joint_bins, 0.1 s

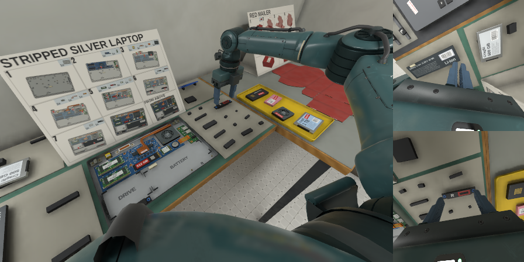R joints 100 43 -107 70 100 -83 11, 566 -312 47, 1 0 -100, 26 -97 0, 71. L joints 111 79 -101 115 -82 98 -74, 376 371 106, -1 0 -100, 94 -34 -1, 7. Torso joints 254. Base. Head -20 46. Camera 105 -27 401, 66 -24 -72, -34 -94 0

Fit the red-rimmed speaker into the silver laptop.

126 128 128 127 127 130 128 164 122 121 126 116 124 121 140 98 128 128 128 128 128 128
